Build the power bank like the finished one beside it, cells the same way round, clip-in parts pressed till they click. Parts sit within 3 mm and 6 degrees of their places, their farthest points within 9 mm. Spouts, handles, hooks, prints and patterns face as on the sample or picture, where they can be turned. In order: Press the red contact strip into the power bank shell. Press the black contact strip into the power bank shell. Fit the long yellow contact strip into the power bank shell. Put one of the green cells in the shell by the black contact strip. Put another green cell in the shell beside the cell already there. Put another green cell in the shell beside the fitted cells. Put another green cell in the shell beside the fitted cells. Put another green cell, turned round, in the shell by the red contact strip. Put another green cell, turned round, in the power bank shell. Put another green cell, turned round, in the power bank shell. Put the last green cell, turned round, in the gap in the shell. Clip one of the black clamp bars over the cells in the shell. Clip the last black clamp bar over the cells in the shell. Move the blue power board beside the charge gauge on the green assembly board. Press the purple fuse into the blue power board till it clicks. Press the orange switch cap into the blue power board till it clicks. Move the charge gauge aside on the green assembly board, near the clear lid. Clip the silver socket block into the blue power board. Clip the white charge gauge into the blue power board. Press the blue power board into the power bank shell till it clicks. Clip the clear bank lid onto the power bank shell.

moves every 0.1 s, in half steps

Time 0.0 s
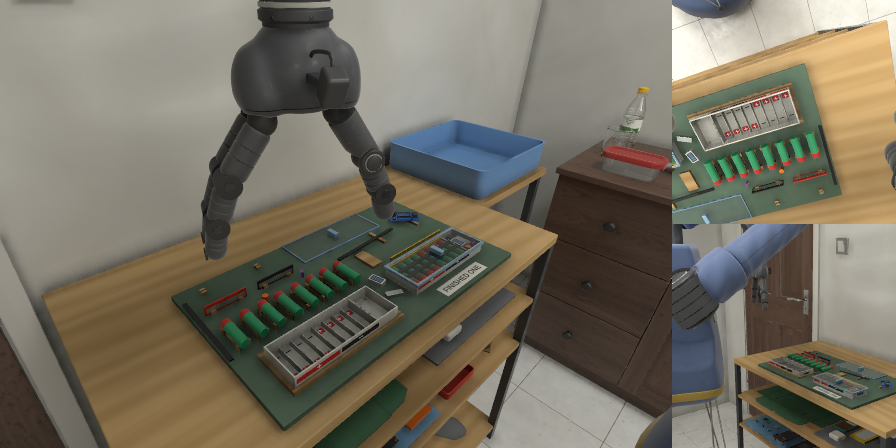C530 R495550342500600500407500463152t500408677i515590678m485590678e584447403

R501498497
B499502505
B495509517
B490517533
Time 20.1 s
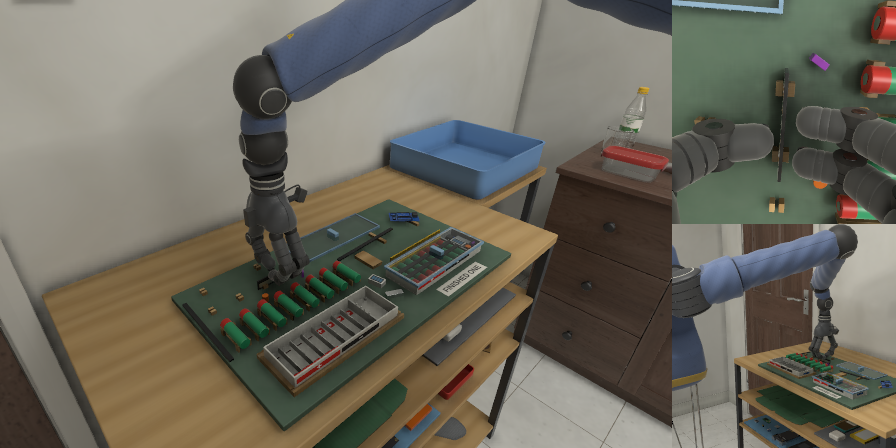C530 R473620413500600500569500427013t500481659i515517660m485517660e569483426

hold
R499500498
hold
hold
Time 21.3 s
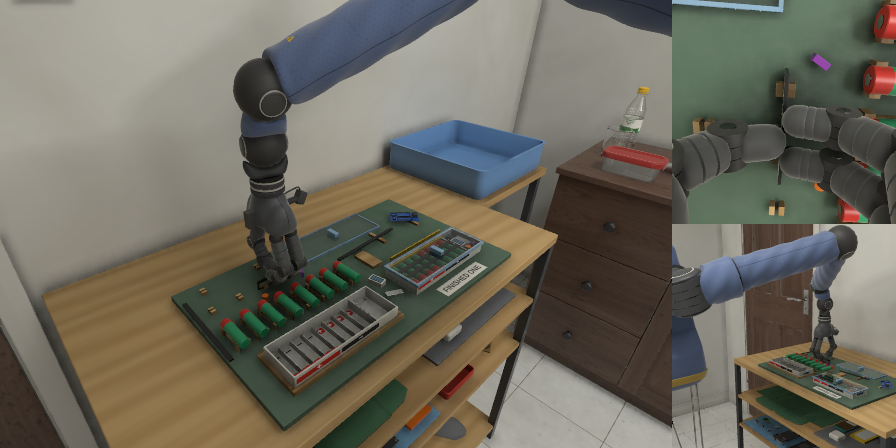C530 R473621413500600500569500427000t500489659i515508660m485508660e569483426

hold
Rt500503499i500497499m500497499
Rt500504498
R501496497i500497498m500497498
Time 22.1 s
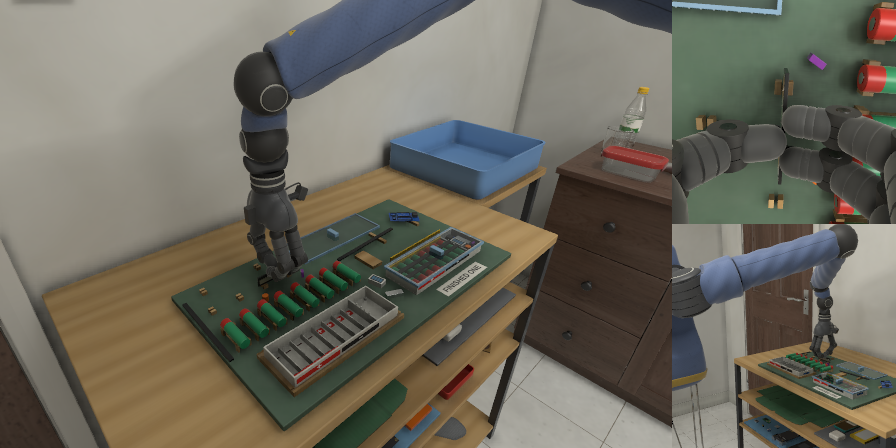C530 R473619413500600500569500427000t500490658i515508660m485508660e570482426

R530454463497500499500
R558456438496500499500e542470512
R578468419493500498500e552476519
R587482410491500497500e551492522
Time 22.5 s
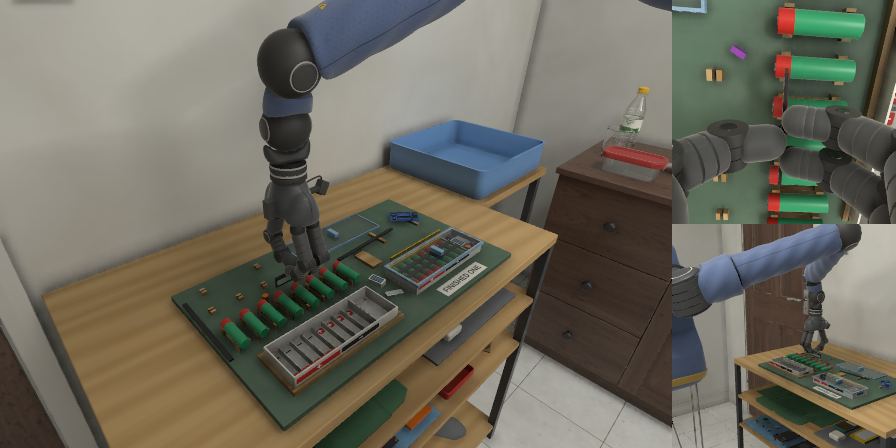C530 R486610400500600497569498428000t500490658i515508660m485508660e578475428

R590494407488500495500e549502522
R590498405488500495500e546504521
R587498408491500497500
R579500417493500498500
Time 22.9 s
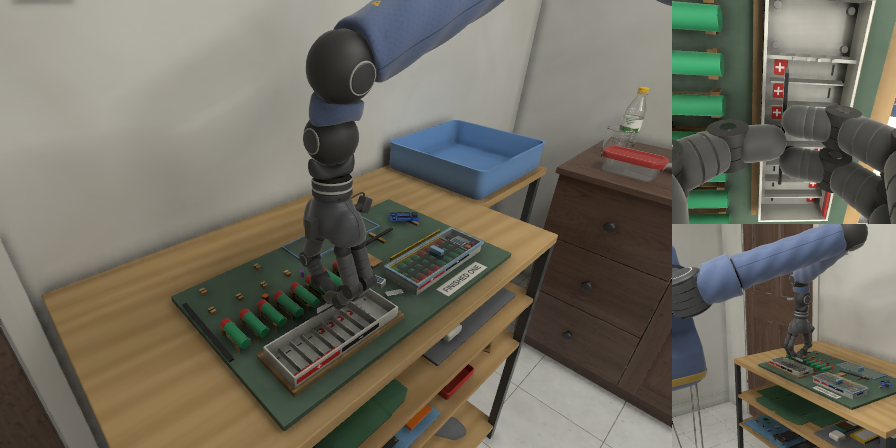C530 R504610381502600491569492428000t500490658i515508660m485508660e589475432

R559504435495500497500
R539506458
R518504478497500497500
R507500489
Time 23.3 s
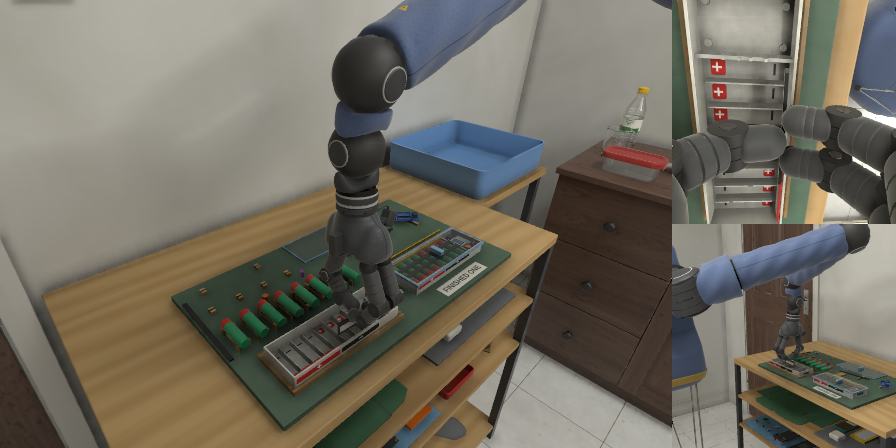C530 R511611374503599489569490428000t500490658i515508660m485508660e592477434

hold
hold
R499506496e499506503
R498516494e492510500
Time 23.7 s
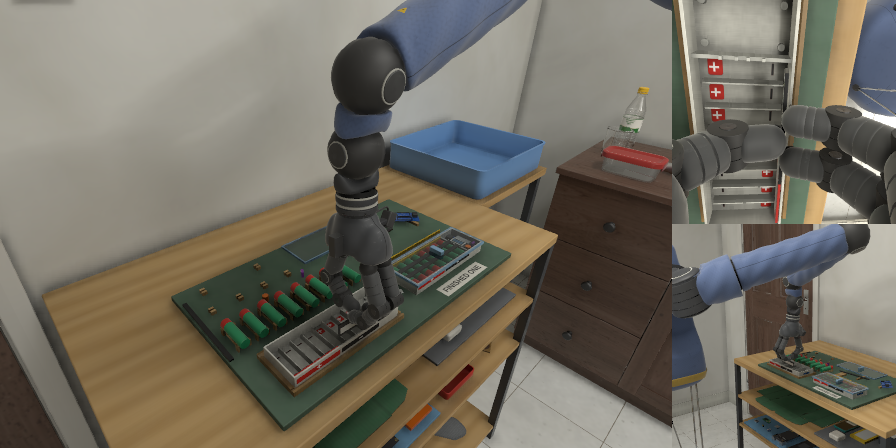C530 R512612374503599489569490428000t500490658i515508660m485508660e592477434

R498522494e492514502
R501520496500502500500
R505512494
R506504494
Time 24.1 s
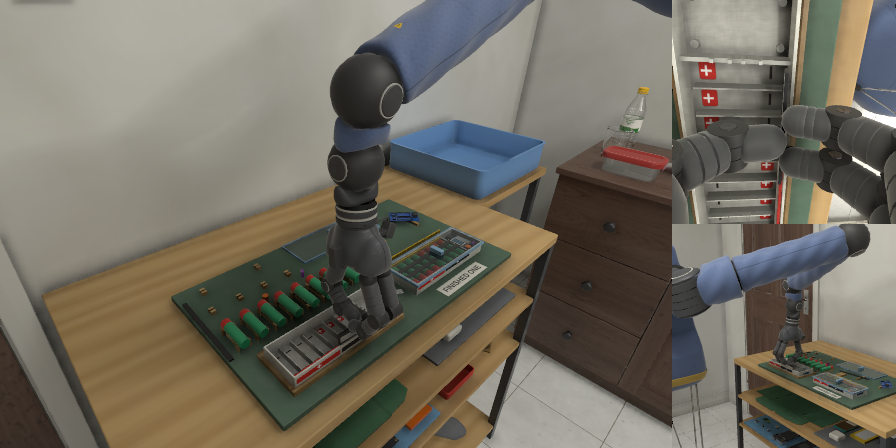C530 R512616373503599488568489427000t500490658i515508660m485508660e590479434

R505498496
R504498499
R501500497505500496500
R499502496508500491500
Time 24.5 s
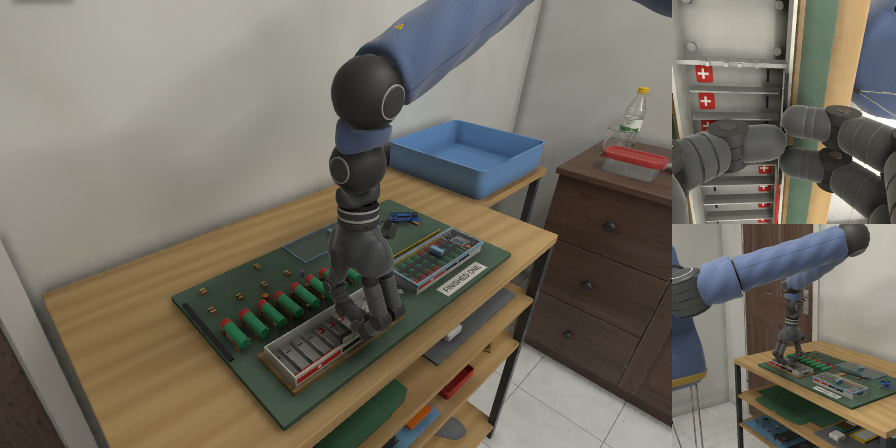C530 R513616373504599490568490427000t500490658i515508660m485508660e589479434

R496504495
R497504497503500497500
R501504497
R501504497503500501500
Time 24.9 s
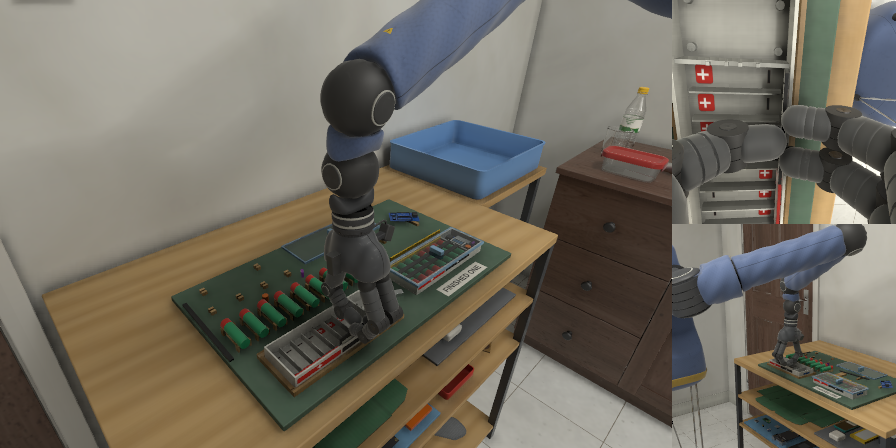C530 R512617373507599492568490427000t500490658i515508660m485508660e585479432

R501506496509500508500
R502504493517500516500
R502502493514500512500
hold
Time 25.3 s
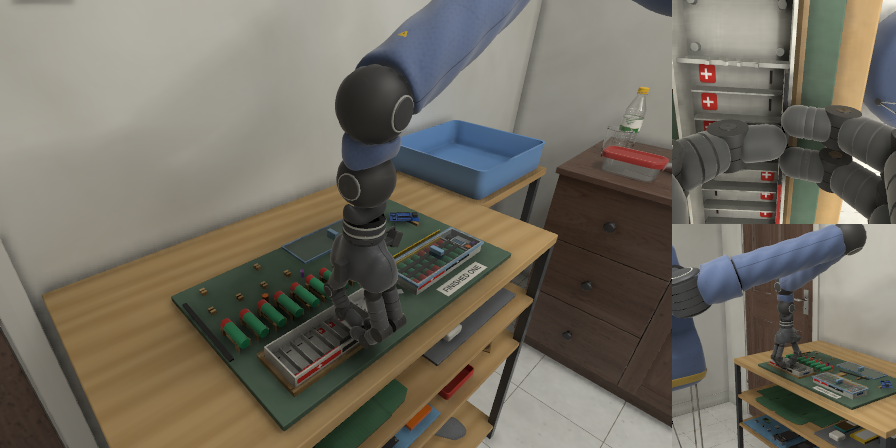C530 R512618373499600501568501427000t500490658i515508660m485508660e585478432

hold
Rt500505497i500496498m500495498
Rt500502499i500498499m500498499
Rt500499500i500501500m500501500
Rt500498500i500502500m500502500
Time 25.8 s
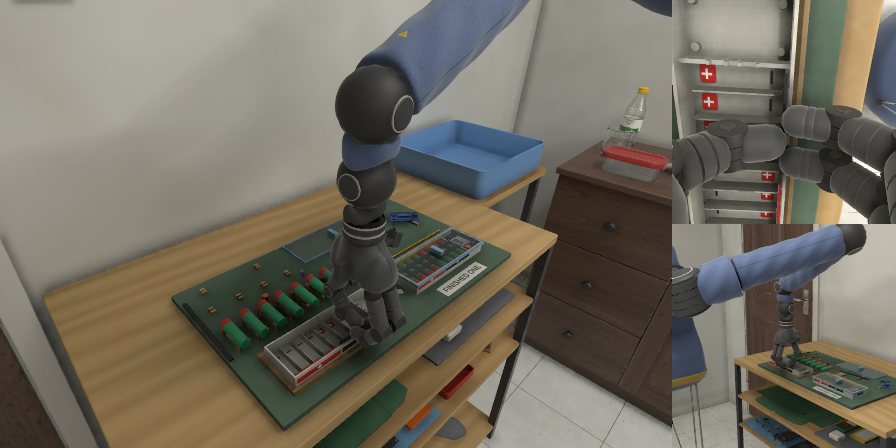C530 R512618373499600501568501427000t500490658i515508660m485508660e585478432

R501498497t500496500i500504500m500504500
R501496497t500493500i500507500m500507500
Ri500507500m500507500
Rt500496500
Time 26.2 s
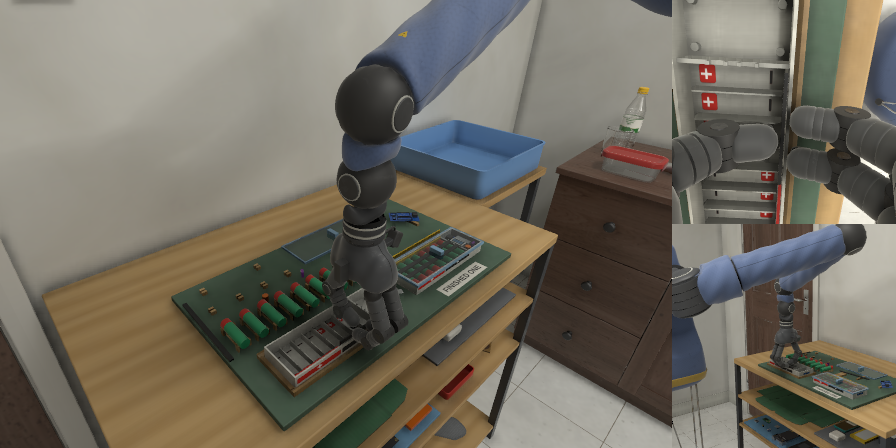C530 R512618373500600501568501427008t500483658i515514660m485514660e585478432

hold
hold
hold
R499494498
R501490497
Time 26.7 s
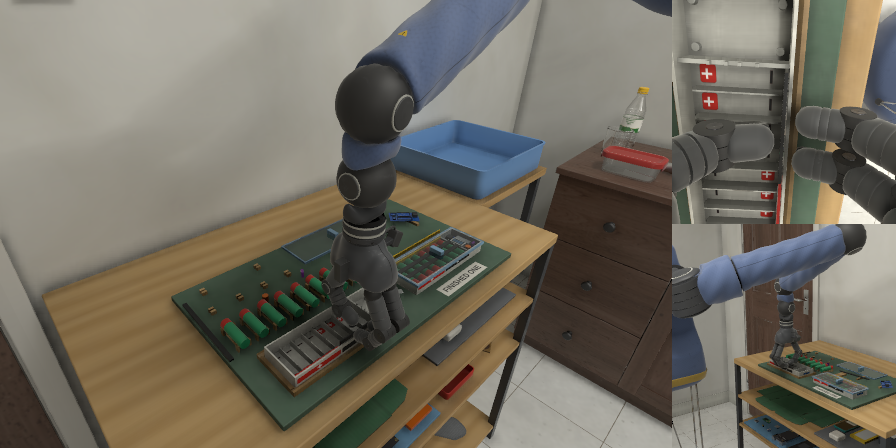C530 R512618373500600501568501427012t500482658i515517660m485517660e585478432

R505488494
R508488491499498498500
R509492489e504494501
R507496489500500500500e505498503
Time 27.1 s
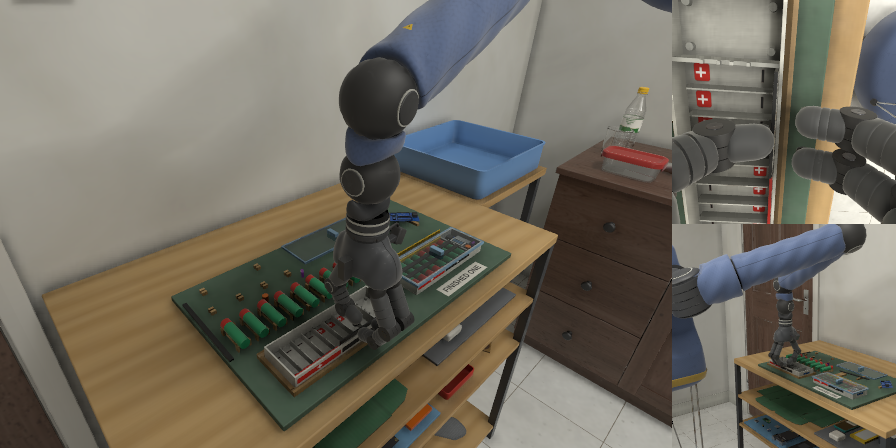C530 R514617372500600500569500427012t500482658i515517660m485517660e585477432

R504502492e503504503
R501504496e501508504
R499508498e502510506
R499506498e502512506
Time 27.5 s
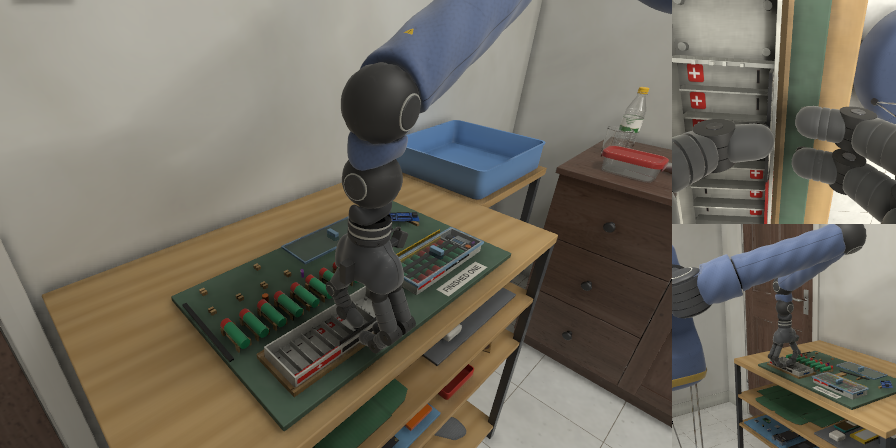C530 R514618371500600500568500427012t500482658i515517660m485517660e585477432

R501508497e502512506
R501508497e499510503
R501510496e496510501
R499510496t500499502e499512504
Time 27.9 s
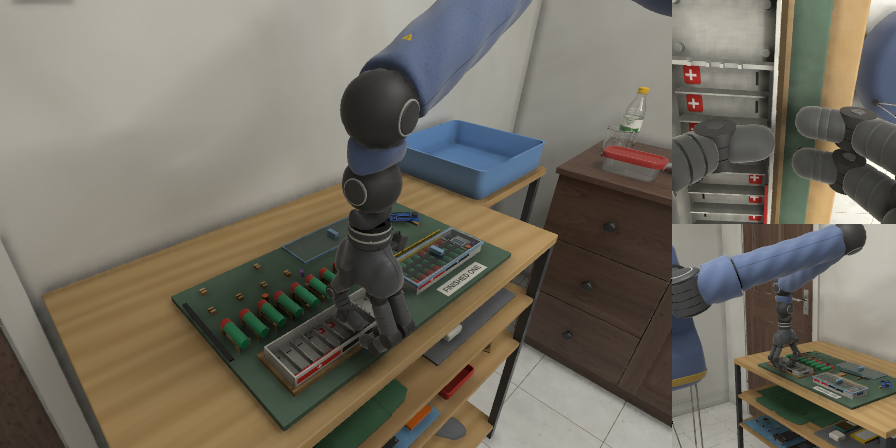C530 R514619371500600500568500427011t500483657i515517660m485517660e584478432

Rt500498502e501510504
R501504497
Rt500497503
Rt500497504
R501502497t500496504
R501498497
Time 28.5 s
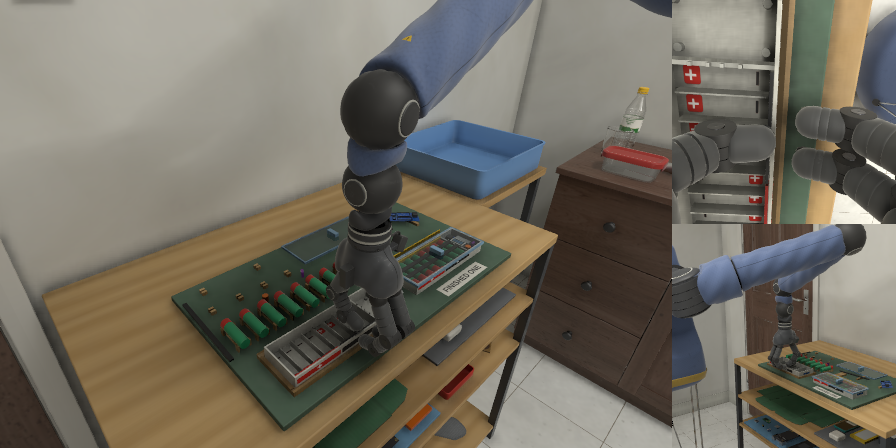C530 R514619371500600500568500427011t500483657i515517660m485517660e584479432

R501494497t500496504
R501488497t500496504
R499484498
R501478504499502498500t500499500
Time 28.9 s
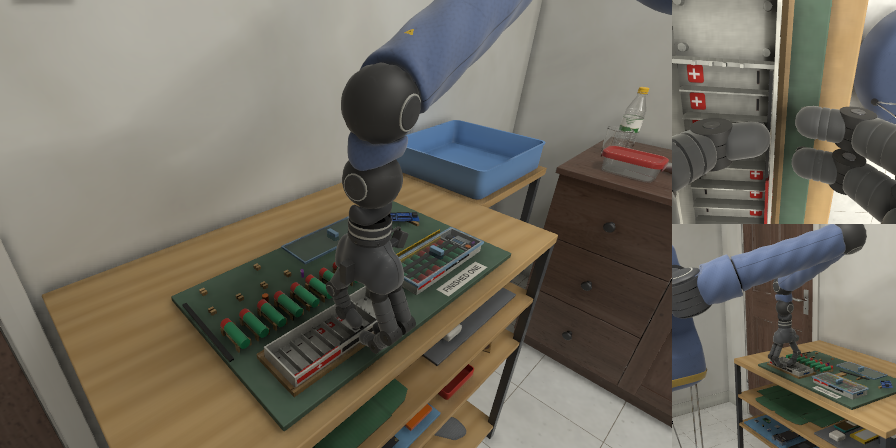C530 R514617371500600500568500427015t500479661i515517660m485517660e585477432

R505474515497506499500t500502498
R510478545495520497500
R516490572494534495500t500502498e565506526
R519498588492548494500e574514529
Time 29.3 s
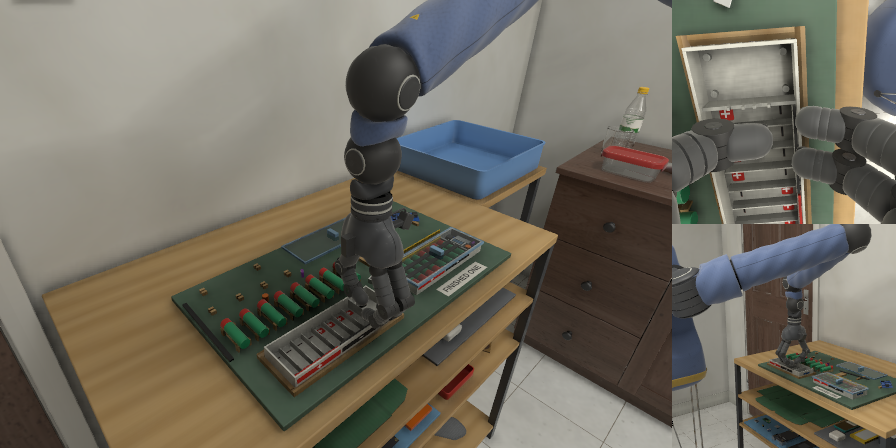C530 R517614382502600496554496416013t500481659i515517660m485517660e594476435

R517498589489558493500
R518498584486564494500
R519498580486566494500
R520498578484566497500e588536527
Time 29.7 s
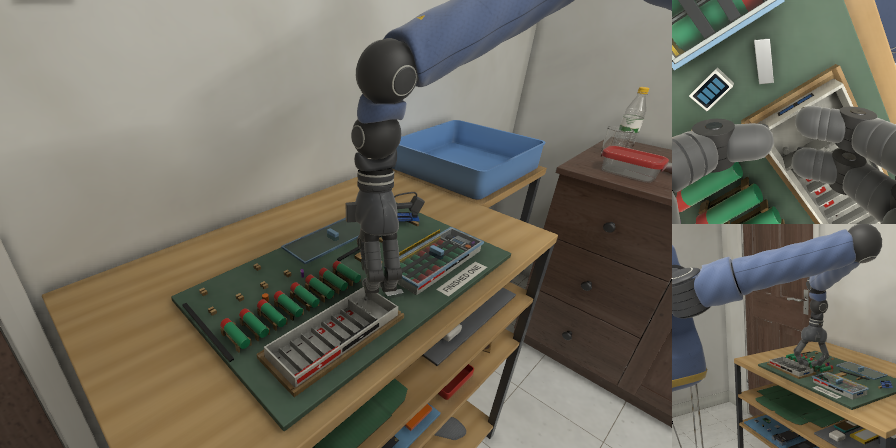C530 R520614400502599484511484402013t500481659i515517660m485517660e611483441

R518498578485566500500e591534522
R519498580486564502500
R519500582486562502500
R520498584489556504500
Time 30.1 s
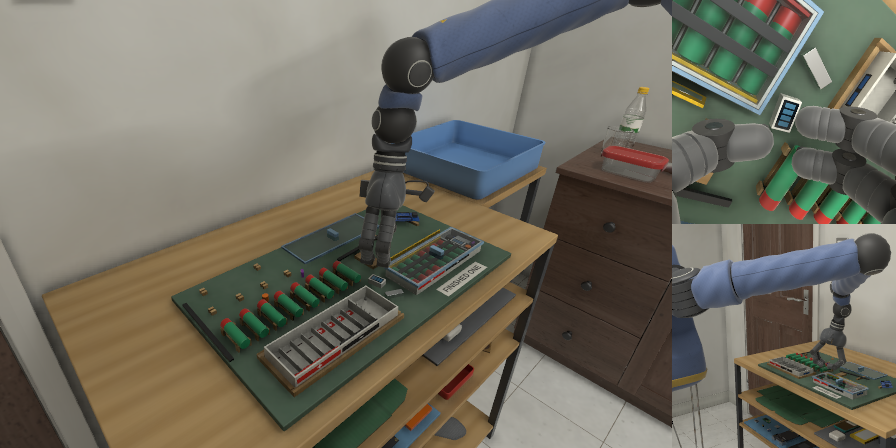C530 R524614418491596475467473410013t500481659i515517660m485517660e631490445

R521500579491546505500
R517506562495532504500
R509510541499518503500e528516502
R501506516
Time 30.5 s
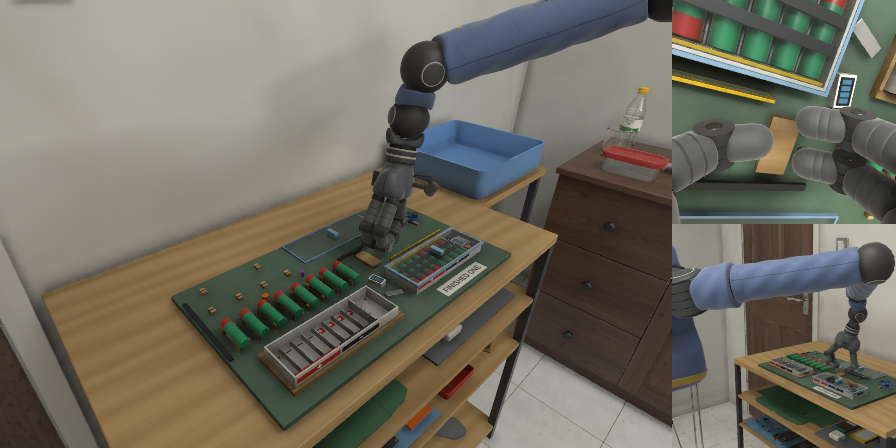C530 R527616430484595474450469419013t500481659i515517660m485517660e643495447

hold
R501498497500500500500
hold
hold
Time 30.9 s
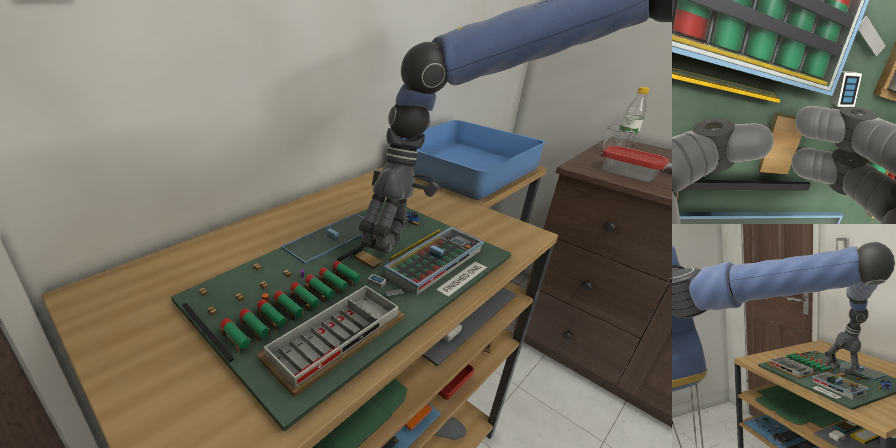C530 R527616430484595473450469419013t500481659i515517660m485517660e644496447

R501510497
R503522497
R503528497
R503524497
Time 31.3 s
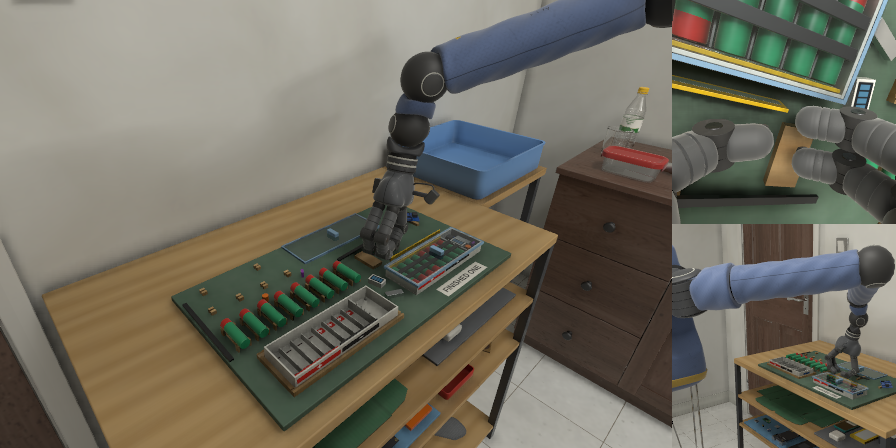C530 R527621430484595473450469419013t500481659i515517660m485517660e643498447

R501516497
R501508497
R504502501
R511498507
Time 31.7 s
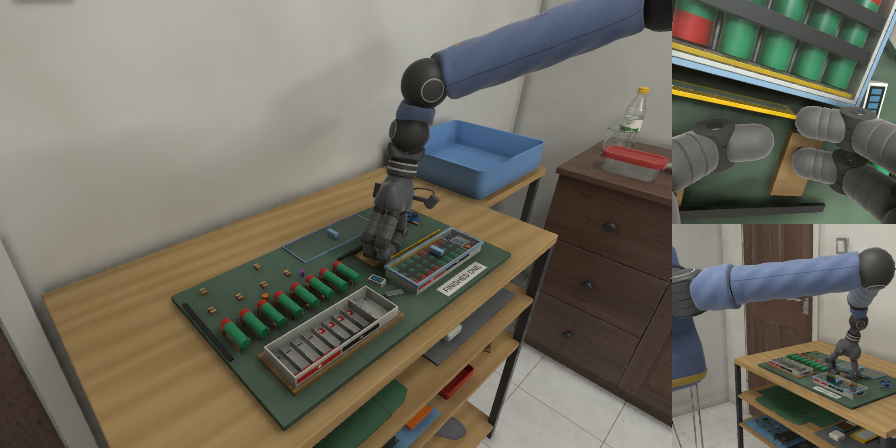C530 R528623430484595473450469419012t500482658i515517660m485517660e643499447

R519498515
R525498519e523496499
R528498523
R529496525
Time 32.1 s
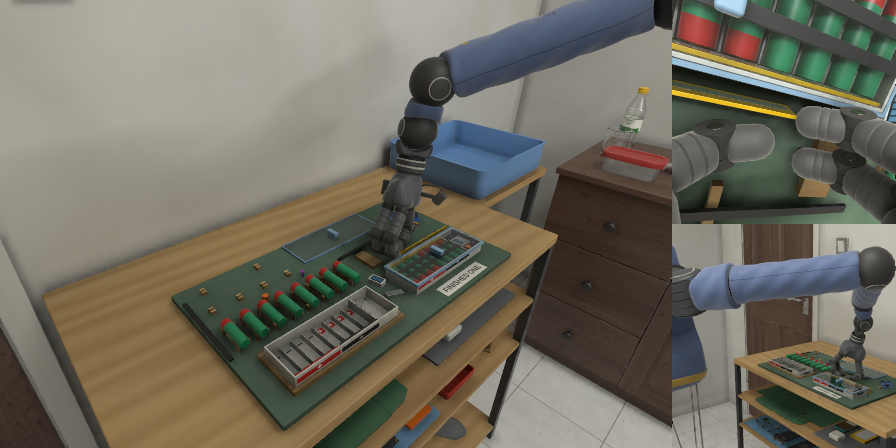C530 R533623435484595473450469419012t500482658i515517660m485517660e647499447

R529498525
R529498525
R528498523
R526498523
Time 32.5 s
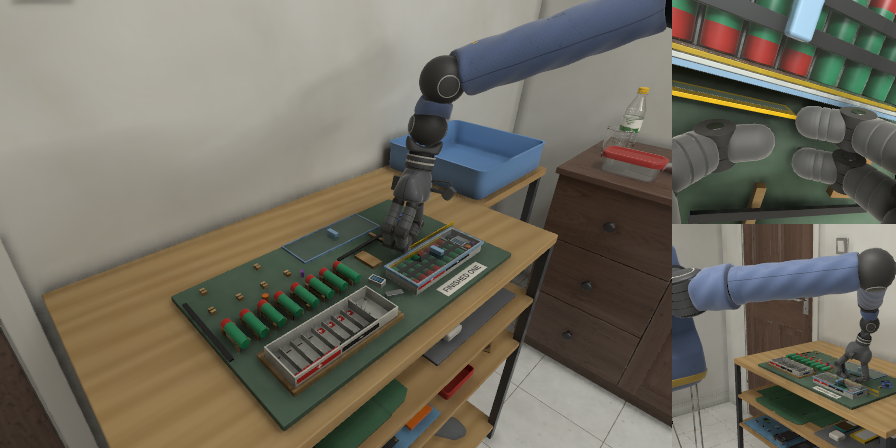C530 R539623441484595474450469419012t500482658i515517660m485517660e653499446

R520498517
R516498512t500499501
hold
hold
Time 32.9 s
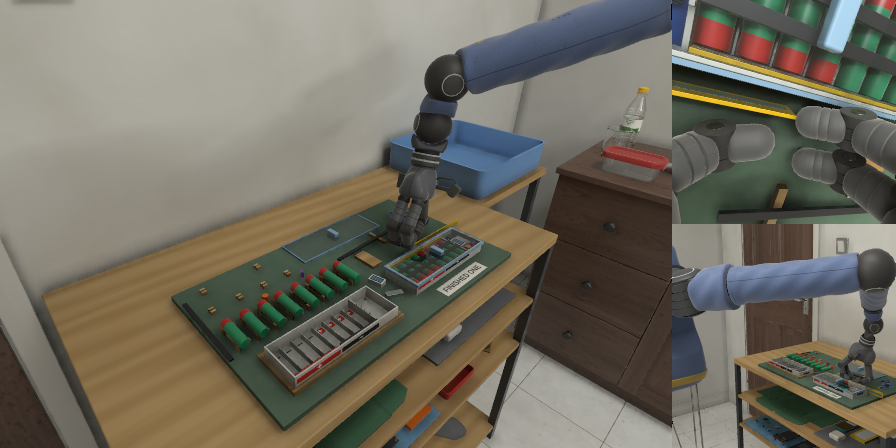C530 R542623443484595474450469419012t500482659i515517660m485517660e655499446

Rt500498501
hold
R499496498
R499494498
R499490496
R501476496500504500500t500500499
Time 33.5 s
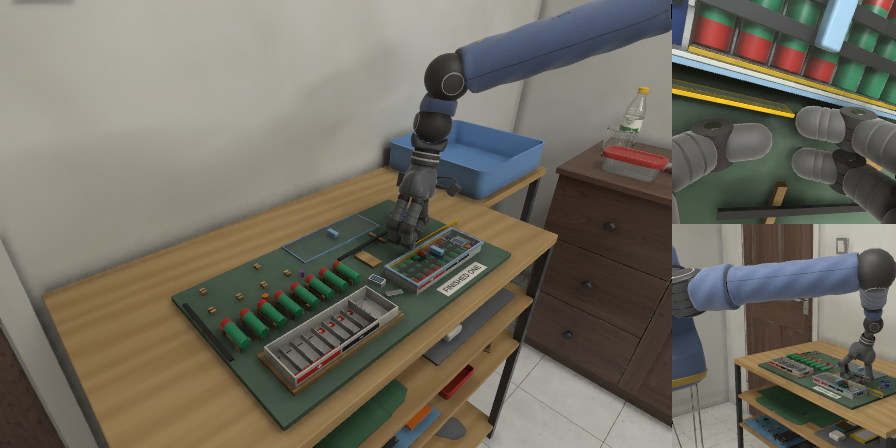C530 R542622443484595474450469419014t500480659i515517660m485517660e656499446

R504464499502512499500t500501499e520486496
R520458511505534496500e539488492
R534462521508556493500e562496489
R543472524510572491500e563506489
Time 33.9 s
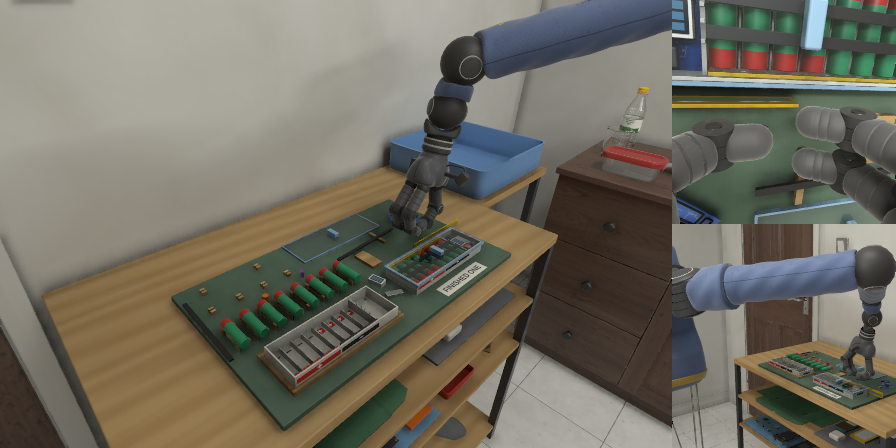C530 R545616446481596481432473432013t500481658i515517660m485517660e664497444

R541482525509578489500e550508491
R537488524507582487500e527506494
R536492522503584484500e516504497
R534494523503586484500e500502500
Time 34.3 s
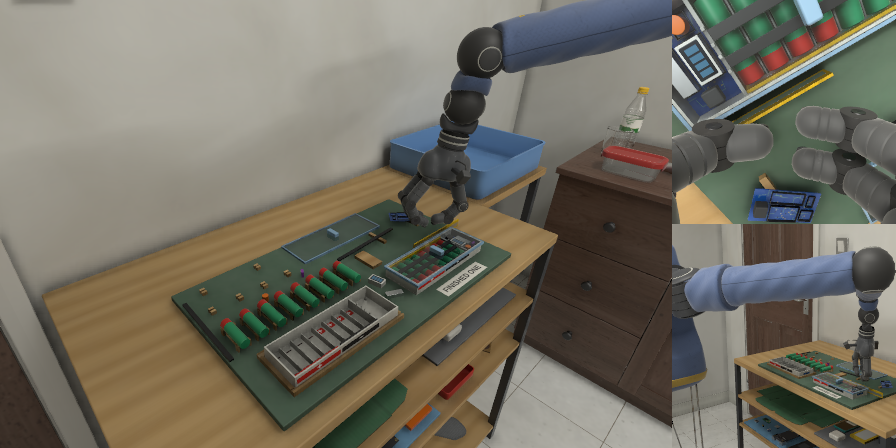C530 R554613452484599497402483488013t500481658i515517660m485517660e671498443

R536494522502584485500e490498501
R537494524499584484500e490498503
R540496527497584484500e489502504
R542498529496578487500e494504502
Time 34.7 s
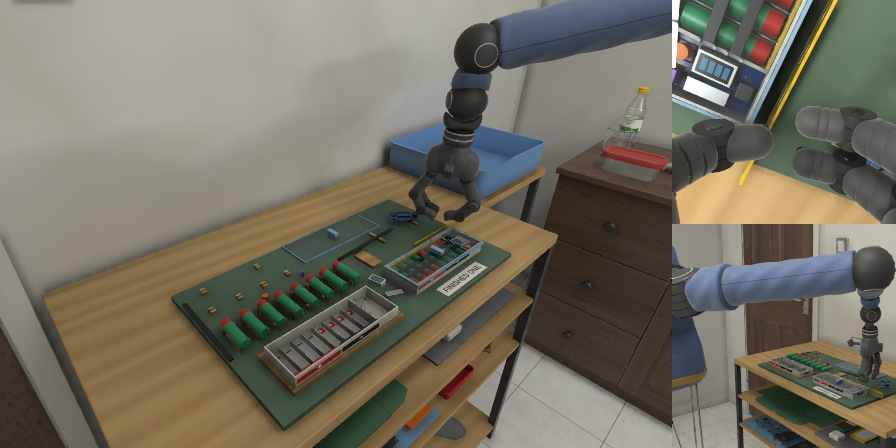C530 R563613459495600503412494547013t500481658i515517660m485517660e670497443

R543498531495570489500e500504500
R537500524495550491500
R527502519496530495500
R515502508499514496500
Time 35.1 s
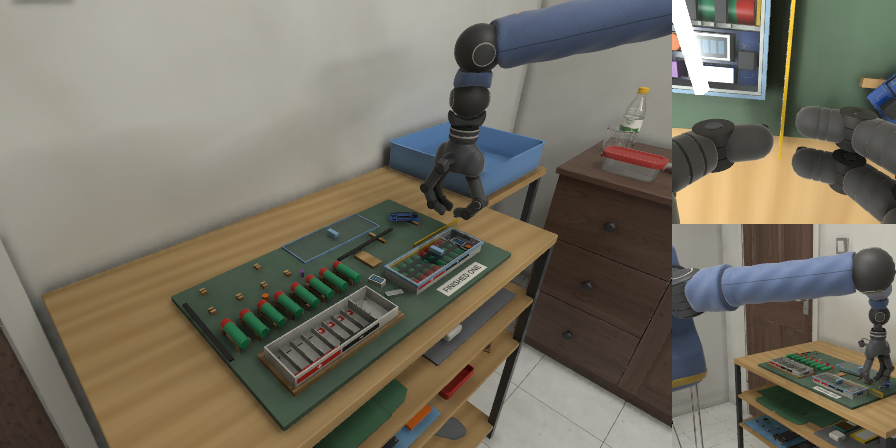C530 R570614464500600500431500572013t500481658i515517660m485517660e672498443

hold
hold
R499510498
R501524497
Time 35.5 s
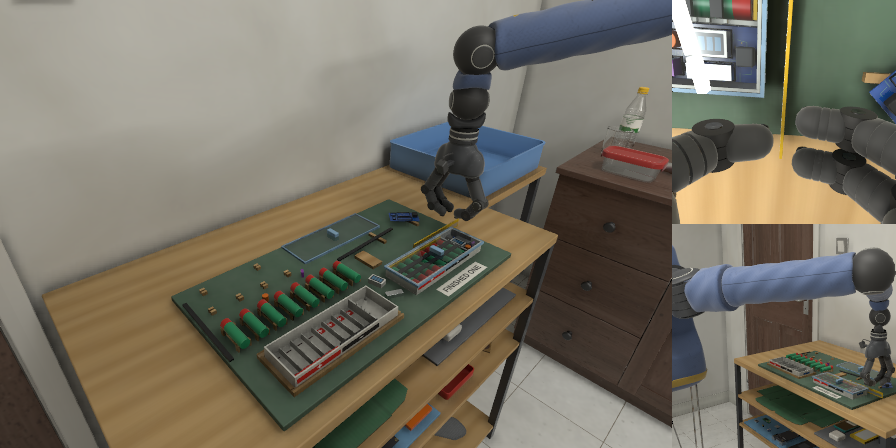C530 R570616464500600500432500573013t500481658i515517660m485517660e671498443

R501528497500502500500
R501522497
R501514496
R501508496
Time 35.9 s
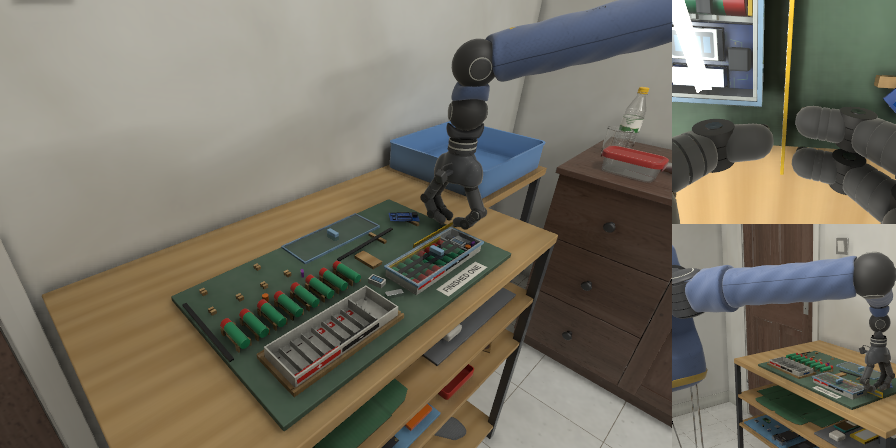C530 R570621464501600500432501573013t500481658i515517660m485517660e671501443

hold
R499498498
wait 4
R499496498
hold
hold
hold
Rt500505500i500495500m500495500
hold
